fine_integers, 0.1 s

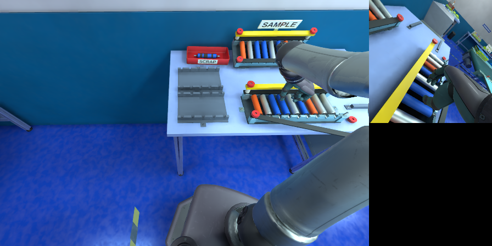R 559 -67 70, 0 0 -100, 37 -93 0, 34, tips 15 22 124, 24 71 125, 7 71 125, -10 40 66, -21 39 59. Base. Camera 7 177 573, 50 18 -85, 34 -94 0
55904,-6745,7034,-30819,-5918,-39,3389,1509,2242,12428,2371,7126,12532,671,7137,12486,-983,3992,6598,-2123,3883,5943,0,0,0

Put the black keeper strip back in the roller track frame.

55191,-9202,7415,-30376,-7887,-19,3455,1522,2177,12425,2369,7176,12531,678,7186,12484,-986,4001,6595,-2097,3891,5906,-6,6,-1
